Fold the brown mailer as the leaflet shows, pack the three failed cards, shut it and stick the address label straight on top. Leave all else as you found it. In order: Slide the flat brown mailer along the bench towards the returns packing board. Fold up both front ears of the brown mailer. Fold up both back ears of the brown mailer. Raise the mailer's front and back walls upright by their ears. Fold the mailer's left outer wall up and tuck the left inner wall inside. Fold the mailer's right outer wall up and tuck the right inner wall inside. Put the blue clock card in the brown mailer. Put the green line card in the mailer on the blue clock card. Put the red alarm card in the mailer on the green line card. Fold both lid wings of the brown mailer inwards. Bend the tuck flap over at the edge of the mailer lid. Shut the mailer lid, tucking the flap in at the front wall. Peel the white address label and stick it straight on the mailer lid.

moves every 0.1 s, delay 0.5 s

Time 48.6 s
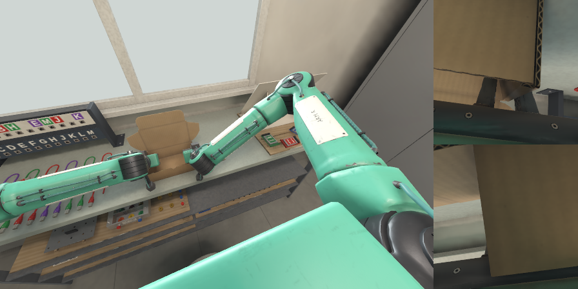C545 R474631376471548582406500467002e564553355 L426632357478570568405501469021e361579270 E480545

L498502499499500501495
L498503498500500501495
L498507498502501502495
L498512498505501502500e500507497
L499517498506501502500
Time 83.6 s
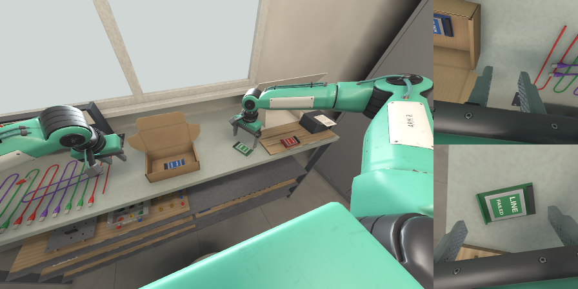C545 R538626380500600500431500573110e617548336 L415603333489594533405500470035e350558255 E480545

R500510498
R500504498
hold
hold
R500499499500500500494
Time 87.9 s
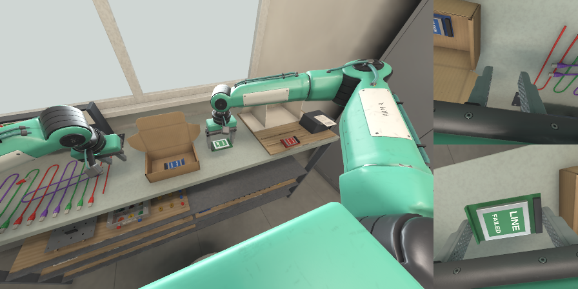C545 R505616363500600500405500470093e595542347 L415603333489594533405500470035e350558255 E480545

R450508492e448505502
R455515493e451509500
R462521494
R473527495
R484531496
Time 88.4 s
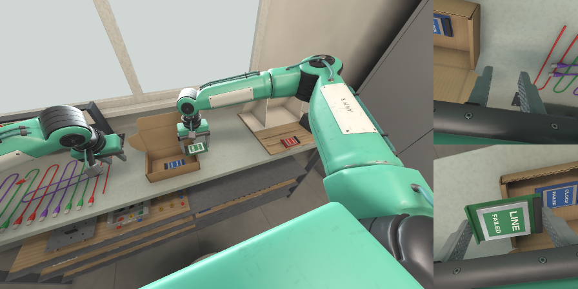C545 R478616357501600500405500470093e570542353 L415603333489594533405500470035e351558255 E480545

R494529498
R498524499
R501517499
R501510499
hold
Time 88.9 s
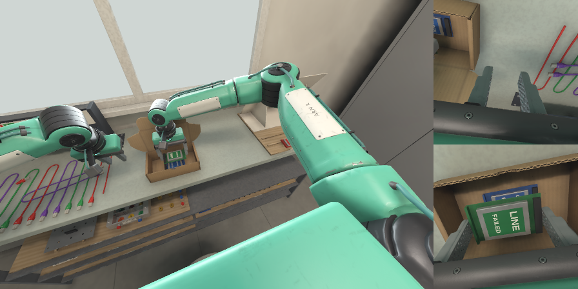C545 R456626354501600500405500470093e547547353 L415603333489594533405500470035e351558255 E480545

R501500499
hold
hold
R501500499500500501512
hold
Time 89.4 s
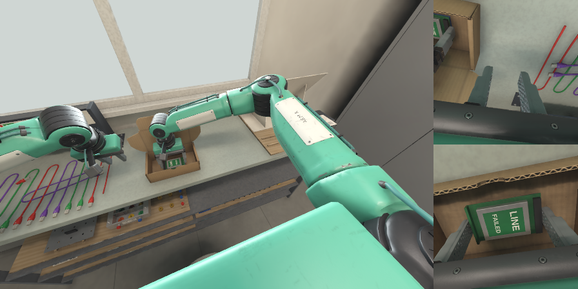C545 R454637354500600500405500470093e544555354 L415603333489594533405500470035e351558254 E480545

hold
hold
R504487500e502492500
R508467501e509481500
R517455503e519474500
R528458504
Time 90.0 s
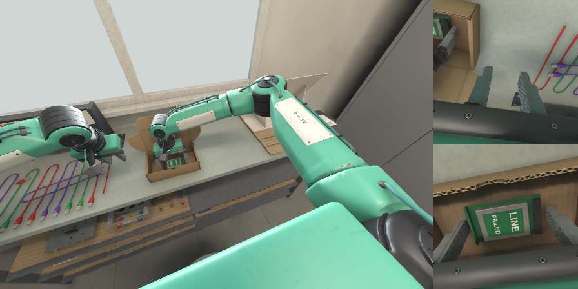C545 R454638354500600500405500470105e544555354 L415603333489594533405500470035e351558255 E480545

R540468507500499500504
R551478510
R559485512e556491497
R563489514e558494494
R564493515e558499491
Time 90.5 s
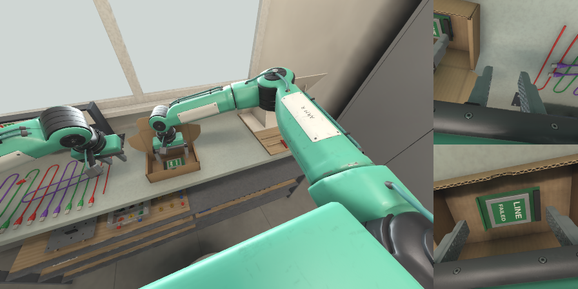C545 R457627354500600500405500470105e548548354 L415604333489594533405500470035e351558254 E480545

R566496517e559502487
R566498518500499499500e557505484
R567499518e557505480
R566500517e555507477
R566501516500499500500e551509475
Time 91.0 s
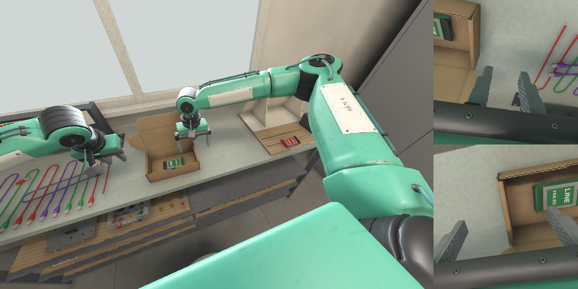C545 R483616360499600500405499469109e575541352 L415603333489594533405500470035e351558254 E480545

R566502516e547509473
R566501516500499499500
R566501516
R566501516
R566502516e534510469
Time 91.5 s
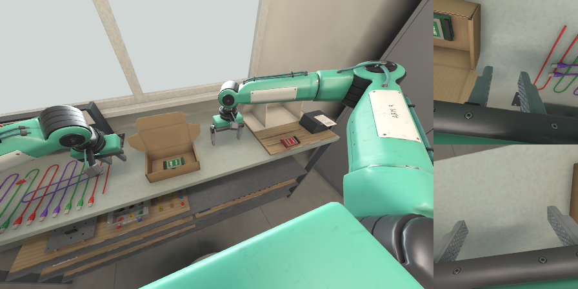C545 R518615369499600500405499468109e606543342 L415603333489594533405500470035e351558254 E480545

R566502515501499499500e528508471
R565502515502499500500
R562503515504499501500
R558505514507499502500
R552508512511500503500
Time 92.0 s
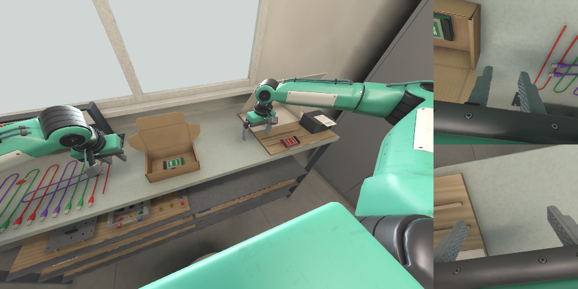C545 R552616377500600500406499466109e630549326 L415603333489594533405500470035e350558255 E480545

R542508509512500504500
R530506505509500503500
R516502503506500501500
R505500501
R500499500501500500500
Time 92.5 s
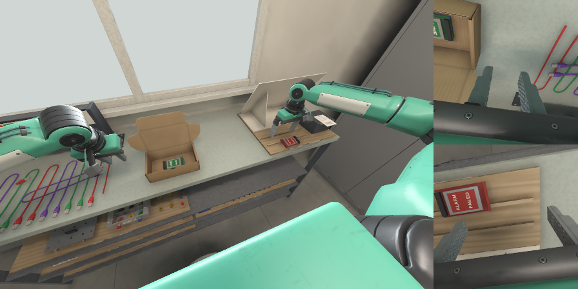C545 R585618385497600505407499464109e644556308 L415603333489594533405500470035e350558255 E480545

hold
hold
hold
R502514498
R504528497501501500500
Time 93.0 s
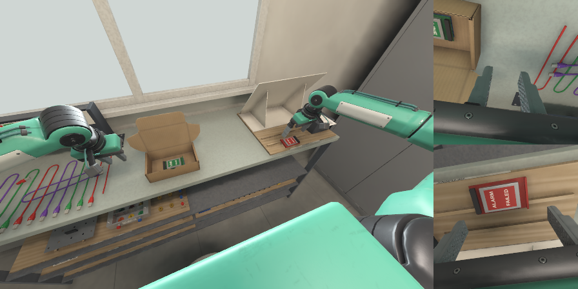C545 R599621389493598518407500464109e650560298 L415603333489594533405500470035e350558255 E480545

R504532497
R502526498
R501519499
R500512499
R500505498
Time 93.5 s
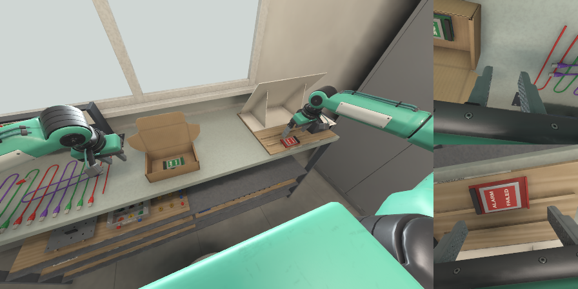C545 R600623389493598519407500465109e650560298 L415603333489594533405500470035e350558255 E480545

hold
hold
R499499499500500500494
hold
R499499499500500500494
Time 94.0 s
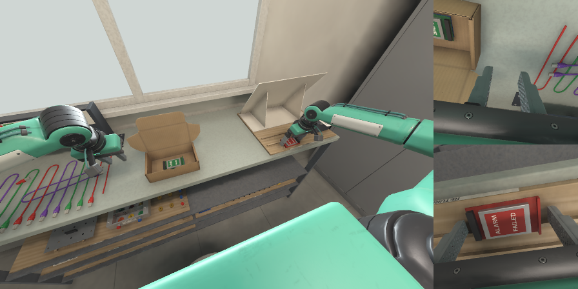C545 R601637388493598519406500465109e650561298 L415603333489594533405500470035e350558255 E480545

R500498499501500500494
R500498499501500500494
R499498499500500500494
hold
hold
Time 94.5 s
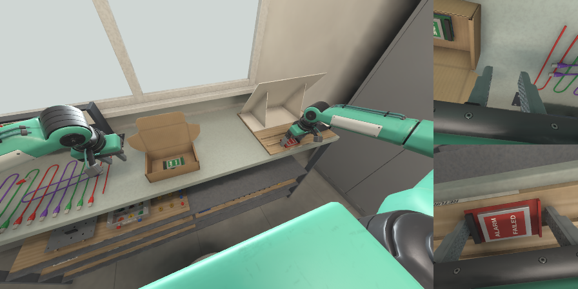C545 R601637388493598519406500465103e650561298 L415603333489594533405500470035e350558255 E480545

R500498499500500500494
hold
hold
hold
hold
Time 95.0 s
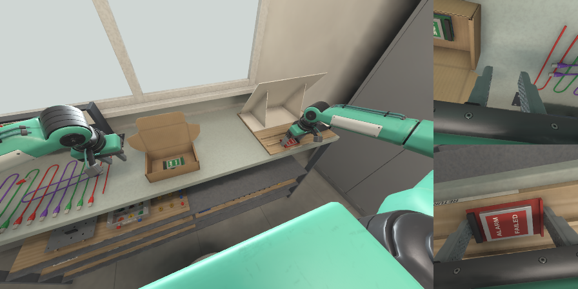C545 R601637388493598519406500465095e650561298 L415603333489594533405500470035e350558255 E480545

hold
hold
R500498499
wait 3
R495483498499500499500
R487467496496500498500
R473459493492500497500e489488520
R460461490488500496500e481482531
R448468487488500496500
R442477485491501496500
R436486483495501498500
